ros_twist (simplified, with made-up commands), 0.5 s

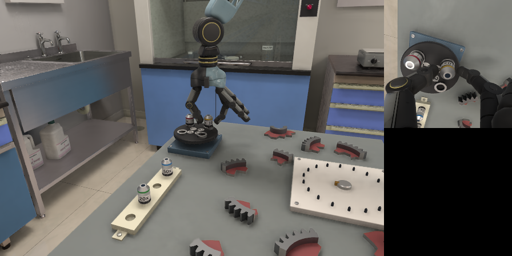R 617 -300 96, 0 0 -100, -100 -9 0, 35, tips 0 -31 176, 30 125 156, 0 28 178, -30 124 157. Camera 463 552 428, 22 -89 -39, -97 -23 -3

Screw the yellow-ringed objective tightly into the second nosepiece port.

twist: {linear: {x: 0.000, y: 0.000, z: 0.000}, angular: {x: 0.00, y: 0.00, z: 0.00}}
gripper: {position: 0.021}
thumb: {thumb_x: 0.000, thumb_y: 0.017, thumb_z: -0.002}
index: {index_x: 0.000, index_y: 0.000, index_z: 0.000}
middle: {middle_x: 0.000, middle_y: -0.016, middle_z: -0.004}
ring: {ring_x: 0.000, ring_y: 0.000, ring_z: 0.000}
